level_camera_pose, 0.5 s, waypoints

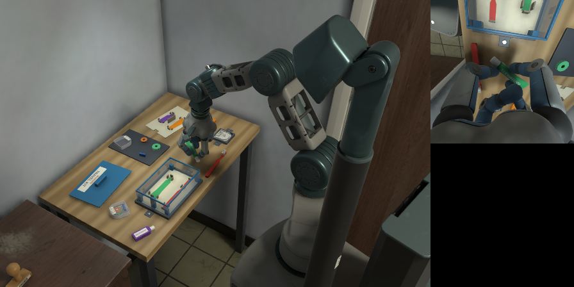R -52 990 1128, -5 100 7, -36 -8 93, 25, tips 0 -22 158, 33 0 158, 0 22 158, 24 0 99. Base. Camera 1827, 0 65 76, 100 0 0
R487748532495600507464492593025t500500500i500500500m500500500r500500500 B500500500

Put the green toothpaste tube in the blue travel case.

R480737525478593529413468537028i493500498m500502500
